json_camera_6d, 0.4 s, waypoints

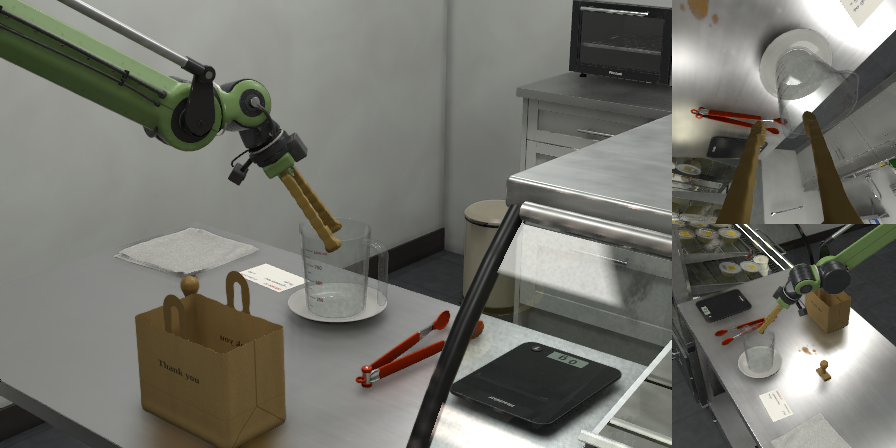R -8 15 1784, 55 77 33, 1 -40 92, 58. Camera 1657, -1 -95 -32
{"arm": {"position": [-0.008, 0.015, 1.784], "rotation": [-0.837, 0.499, 0.224, 0.010, -0.395, 0.919], "gripper": 0.058}}

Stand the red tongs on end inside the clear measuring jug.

{"arm": {"position": [0.013, 0.014, 1.741], "rotation": [-0.845, 0.534, 0.008, -0.211, -0.348, 0.913], "gripper": 0.058}}
